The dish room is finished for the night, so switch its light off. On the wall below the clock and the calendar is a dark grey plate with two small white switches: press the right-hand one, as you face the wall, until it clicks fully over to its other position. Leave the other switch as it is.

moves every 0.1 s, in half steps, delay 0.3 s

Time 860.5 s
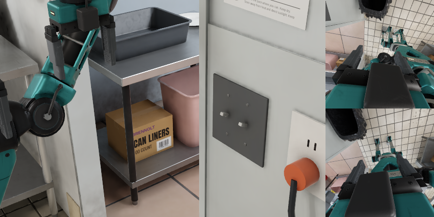C528 R422595404500600500418500442094e354555380 L460586453500600500418500442094e459566518

hold
L512508502503498499500
L530520503503494497500
L553532506506492494500
L571544508511488491500
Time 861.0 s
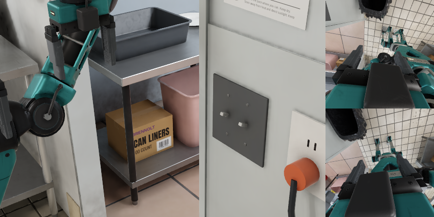C528 R422595404500600500418500442094e354555380 L461587453500600500419501442094e460567518

L584550508512486489500
L587552509512486489500
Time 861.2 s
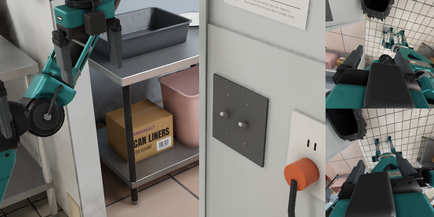C528 R422595404500600500418500442094e354555380 L466590454503600503421504439094e462568518

L589554509512486489500e520512496
L589556509512484487500e504498493
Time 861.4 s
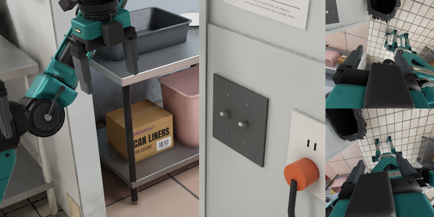C528 R422595404500600500418500442094e354555380 L476596454506600508424510435094e466571517

L589554509512484487500e508498488
L591554510512486487500e520504483
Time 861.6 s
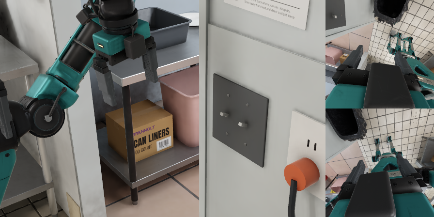C528 R422595404500600500418500442094e354555380 L483600455508599511427514433094e468572517

L591554510512484487500e525506481
L589554509511484487500e527506475
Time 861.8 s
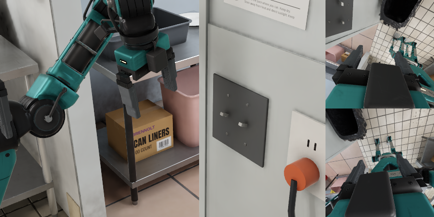C528 R422595404500600500418500442094e354555380 L495608456513598518434522429094e469572515

L587552509510486488500
L581548509510488488500
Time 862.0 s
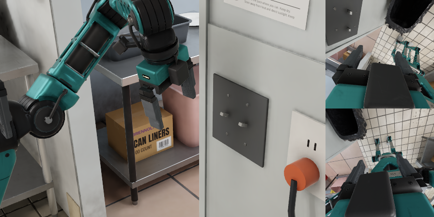C528 R423595404500600500418500442094e354555380 L506614457516596524439528426094e472573513

L569540507509488490500
L555532505507490492500
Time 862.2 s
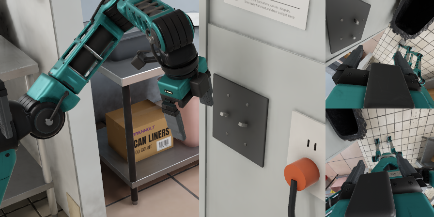C528 R422595404500600500418500442094e354555380 L515620458518594529445534424094e475573510

L539522504504494493500
L522512503
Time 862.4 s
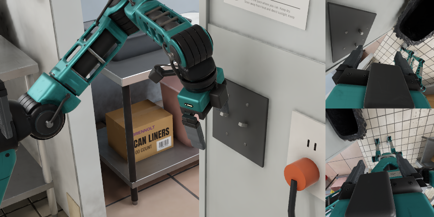C528 R423595404500600500418500442094e354555380 L523625459520592533449539423094e478574506

L512506502501498498500
hold
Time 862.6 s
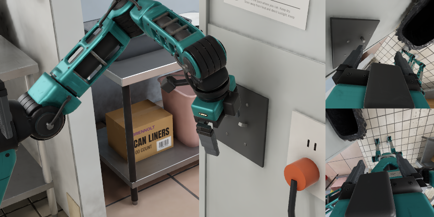C528 R422595404500600500418500442094e354555380 L528628459521591535452541422094e480575504

L501500498
hold
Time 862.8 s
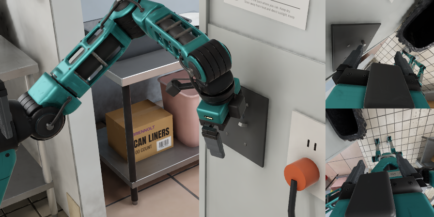C528 R422595404500600500418500442094e354555380 L529628460521591536453542422094e480575504

hold
L505504504
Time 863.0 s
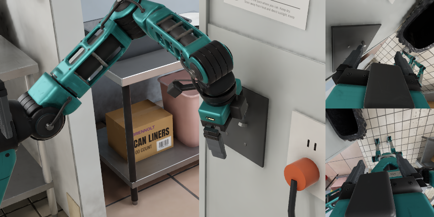C528 R422595404500600500418500442094e354555380 L529629460521591536453542422094e480575503

L512510510
L510516509
L505522504
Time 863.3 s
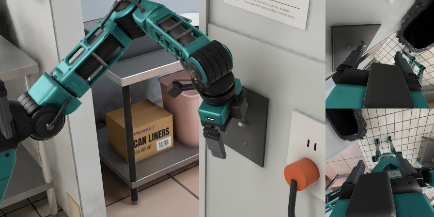C528 R422595404500600500418500442094e354555380 L529629460522591536453542422094e480575503

L502524501
L500524500
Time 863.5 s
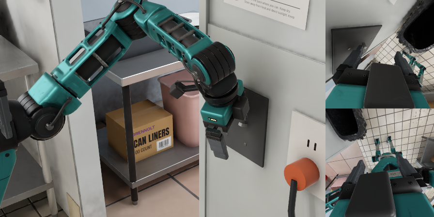C528 R422595404500600500418500442094e354555380 L531630461521591536453542422094e481576504

L502524501500498500500
L501520503
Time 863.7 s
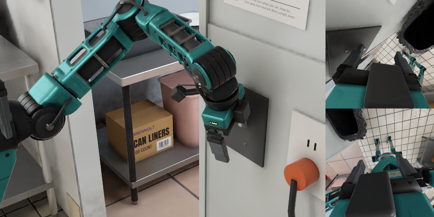C528 R422595404500600500418500442094e354555380 L531632461522591536453542422094e481577504

L499512502
L499510502
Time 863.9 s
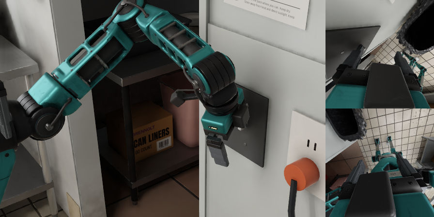C528 R422595404500600500418500442094e354555380 L531635461522591536454542422094e482577504

hold
hold
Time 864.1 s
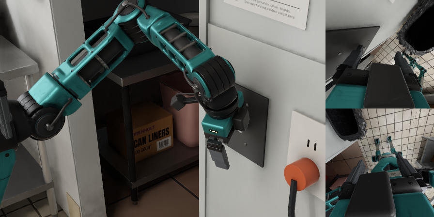C528 R422595404500600500418500442094e354555380 L531636461522590537454543422094e482578504

L490496493
L478482485
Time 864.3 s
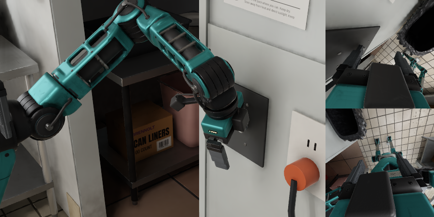C528 R422595404500600500418500442094e354555380 L531636461523590537455544422094e482577504

L464456474
L453440464
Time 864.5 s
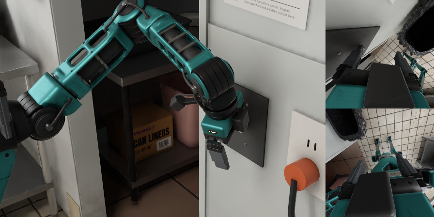C528 R422595404500600500418500442094e354555380 L530636460522590537454543422094e482577504

L448434460
L449438463
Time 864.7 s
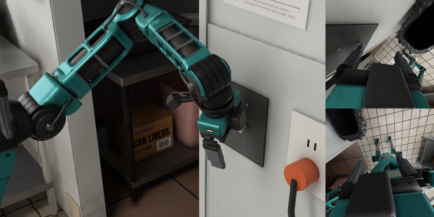C528 R423595404500600500418500442094e354555380 L526631458522591536454542422094e480575503

L459450470
L471466480
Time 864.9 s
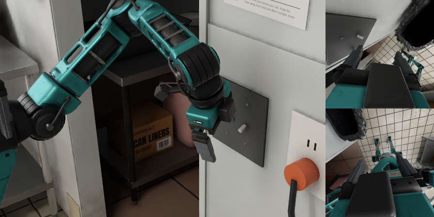C528 R422595404500600500418500442094e354555380 L520624453522591536454542422094e478571500

L487484489
hold
